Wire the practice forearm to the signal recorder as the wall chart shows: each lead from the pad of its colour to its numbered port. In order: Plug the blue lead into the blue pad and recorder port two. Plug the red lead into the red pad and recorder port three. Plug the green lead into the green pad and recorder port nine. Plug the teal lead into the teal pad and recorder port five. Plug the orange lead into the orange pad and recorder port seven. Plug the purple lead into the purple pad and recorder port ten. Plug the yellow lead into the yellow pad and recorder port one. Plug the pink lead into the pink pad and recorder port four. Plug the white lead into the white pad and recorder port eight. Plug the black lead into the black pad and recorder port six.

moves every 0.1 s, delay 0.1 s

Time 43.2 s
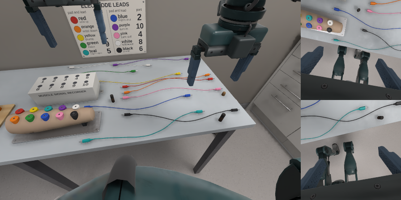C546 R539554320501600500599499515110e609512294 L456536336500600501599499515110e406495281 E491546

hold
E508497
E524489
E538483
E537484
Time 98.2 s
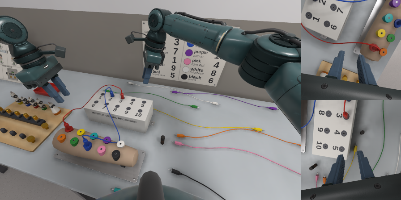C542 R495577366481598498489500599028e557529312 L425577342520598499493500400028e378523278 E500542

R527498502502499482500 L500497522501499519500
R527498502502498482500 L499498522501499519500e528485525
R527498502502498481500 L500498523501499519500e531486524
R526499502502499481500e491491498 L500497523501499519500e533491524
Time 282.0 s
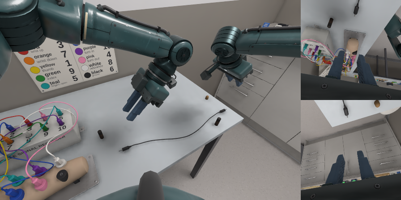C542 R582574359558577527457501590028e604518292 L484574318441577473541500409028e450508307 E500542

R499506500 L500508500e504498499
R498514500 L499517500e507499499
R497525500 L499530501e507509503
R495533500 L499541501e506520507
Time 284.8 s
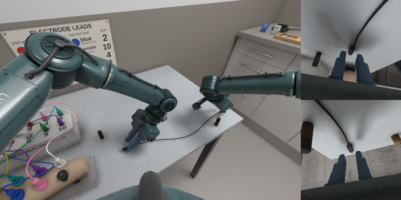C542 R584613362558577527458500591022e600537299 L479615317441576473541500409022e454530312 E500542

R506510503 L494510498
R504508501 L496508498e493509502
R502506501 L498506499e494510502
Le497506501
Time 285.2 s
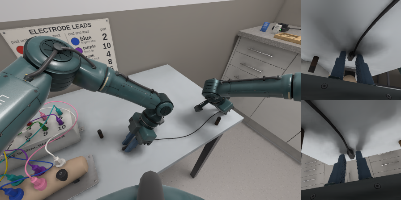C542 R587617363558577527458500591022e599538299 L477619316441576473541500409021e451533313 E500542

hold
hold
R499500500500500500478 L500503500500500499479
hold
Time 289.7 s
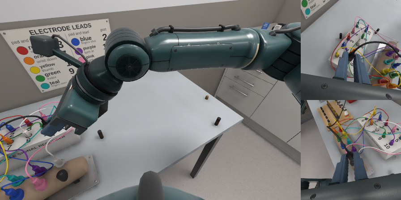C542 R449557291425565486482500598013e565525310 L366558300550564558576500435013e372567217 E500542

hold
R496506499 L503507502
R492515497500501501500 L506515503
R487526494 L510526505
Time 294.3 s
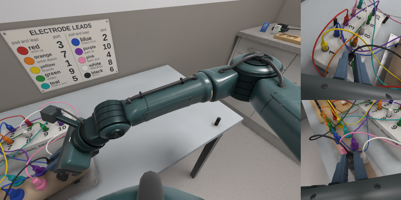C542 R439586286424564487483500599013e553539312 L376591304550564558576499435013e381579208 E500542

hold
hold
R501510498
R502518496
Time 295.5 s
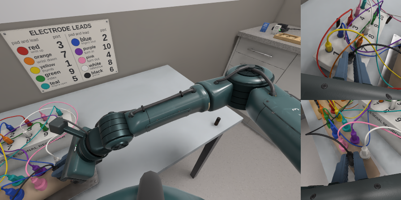C542 R439594285423563488484499599013e553546312 L374593306550563559576500435013e380579210 E500542

R499507500500500498500
hold
hold
R500503501
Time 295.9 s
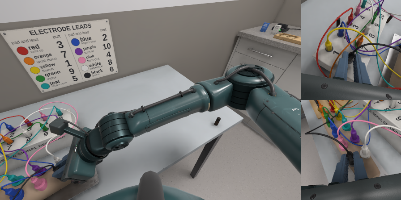C542 R439594285424564488484499599013e553546312 L374593306550564559576500435013e380579209 E500542

R500501501
hold
R500501501
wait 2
R500506501 L500507500
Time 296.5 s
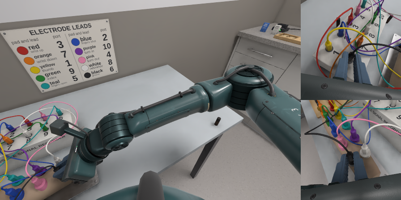C542 R439595285424564488484500599013e553546312 L374593305550564559576500435013e380579209 E500542

R500511500 L500511500
R500515501 L500513500
R500518501 L500515500
L500514500
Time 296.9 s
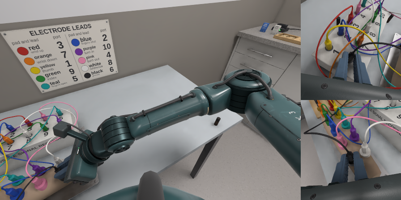C542 R439597286422562488484499599013e553548312 L374595306550563560576501435013e380580209 E500542

hold
R501510501e495496500 L500507500
R501506501 L500504500
R501503501 L500502500
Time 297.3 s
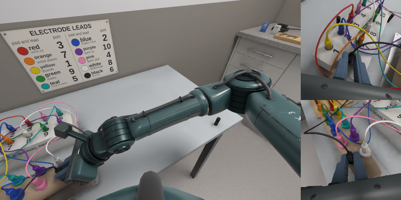C542 R439597286422562488484499599013e553549312 L374596306550563560576500435013e381580209 E500542

R501501501 L500500500
L500499500
Le500501502
hold
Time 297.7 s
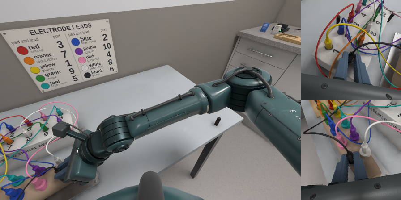C542 R439597285424563488484500599013e553547312 L374596305550564559576500435013e381579209 E500542

hold
R500500500500500500500
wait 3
R500500500500500500510 L500499500500500500510
R500500500500500500507 L500499500500500500507
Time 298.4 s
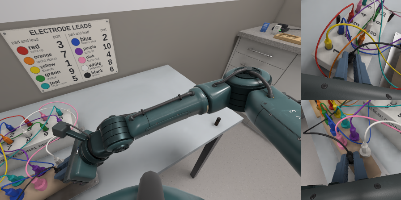C542 R439597285424563487484500599013e553547312 L374596305550564558576500435013e381580209 E500542

R501501500501500499500
L500501499
R500500500
R500500500 L500501500
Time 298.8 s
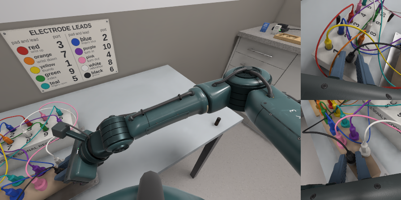C542 R439597285424564488484499599020e553547312 L374596305550564559576500435023e381580209 E500542

L500501500
R501499500 L499499499
R502497500 L498497498
R505489501 L497490496
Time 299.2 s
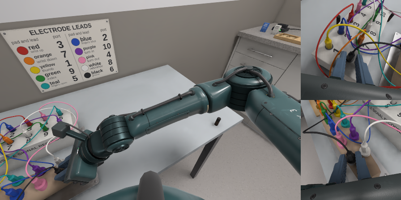C542 R440597285424564488484499599020e553546312 L374595305550564559576500435020e381580209 E500542

R508481502 L495482494
R510472503 L492473495499500501500
R510465504500500498500 L489468498498500501500e488487509
R514464509501500495500 L482467505496500503500e482480518
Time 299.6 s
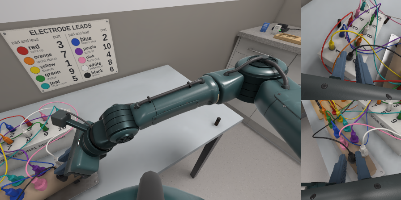C542 R443587286425565488484499599020e557541312 L371586303549565558576500435020e379577209 E500542

R517468513501500492500 L473470513494500505500e477471525
R522473518501500490500 L464474519492500507500e475462531
R525477520502500488500 L458478521490500508500e477456536
R527479521502500487500 L456480522490500509500
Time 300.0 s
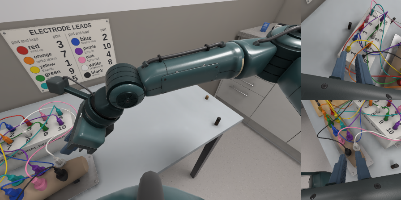C542 R452573293434574490484500599020e562526311 L358573309544574551576499435020e370564220 E500542

R528480522502499486500 L456480522490500509500
R527481521502499487500 L457481522490500509500
R524482519502500488500 L461483520490499508500
R518486515502500490500 L469487515493499507500
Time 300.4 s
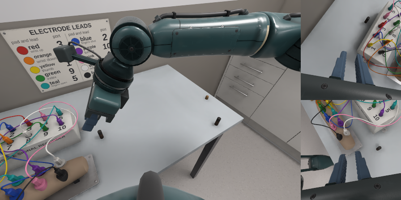C542 R464564302449586492483500599020e568519309 L340564319534586539576499435020e364542238 E500542

R513491511501500493500 L479491511496500505500
R506496506 L488496506498500503500
R502499502
hold
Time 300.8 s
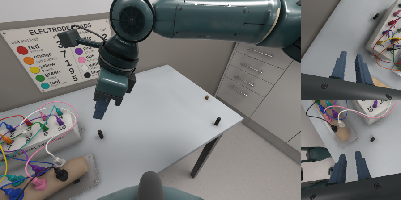C542 R469561306457590493483500599020e569515307 L332560323529590533576499435020e366529252 E500542

hold
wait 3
R500501500 L500501499
hold
hold
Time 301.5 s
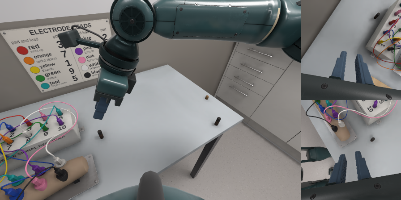C542 R469561306457590493483500599020e569515307 L332561323529590533576500435020e366530252 E500542

hold
E505500
E525500
E557500
E591500
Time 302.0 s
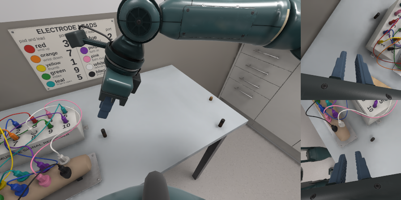C542 R473561307456590495489500599020e573515303 L337561332531590532572500431020e368530259 E503542

E615500
E623500
E613500
E587500
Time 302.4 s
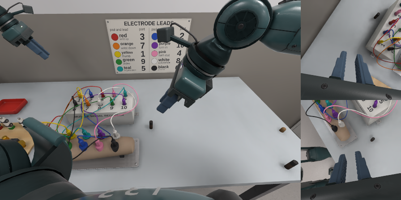C542 R512561310459590516537500593020e598515261 L403561395542590514532500405020e396530317 E531542

E553500
hold
hold
hold
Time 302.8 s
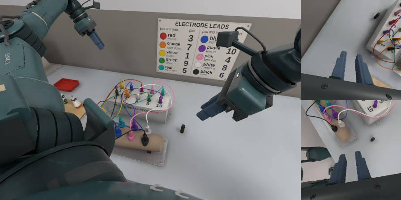C542 R530561305464590525558500582020e603515236 L445561413544590503509500400020e420530339 E545542

hold
hold
hold
hold
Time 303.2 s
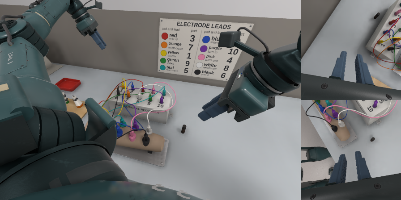C542 R531561305464590526558500581020e603515235 L446561414544590503508500400020e420530339 E545542

hold
hold
hold
hold
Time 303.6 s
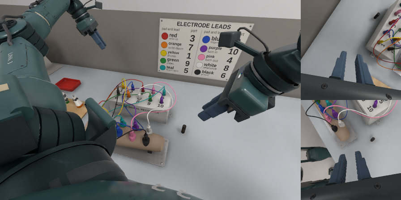C542 R531561305464590526558500581020e603515235 L446561414544590503508500400020e420530339 E545542

done
